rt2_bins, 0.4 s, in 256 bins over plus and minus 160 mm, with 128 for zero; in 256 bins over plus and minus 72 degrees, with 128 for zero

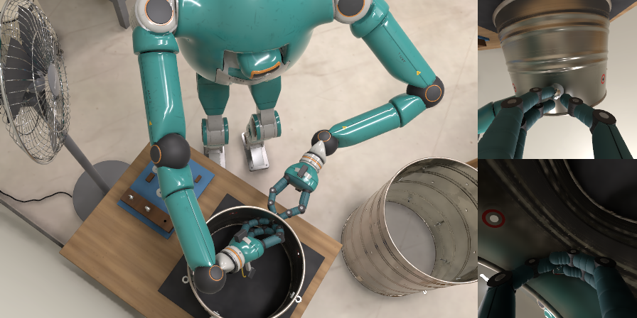R 552 -7 128, -50 75 -43, -42 -64 -64, 1, tips 0 -11 130, 12 -2 125, -12 15 131. L 526 8 143, 74 -67 0, 67 73 17, 7, tips 0 13 145, 12 -12 146, -12 -10 147. Base. Camera 782 -178 1253, -35 9 -93, 15 99 4

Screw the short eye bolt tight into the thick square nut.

0 128 128 128 128 128 128 255 128 128 128 128 128 128 128 128 128 128 125 127 196 76 109 255 128 124 128 128 127 128 128 131 128 128 128 128
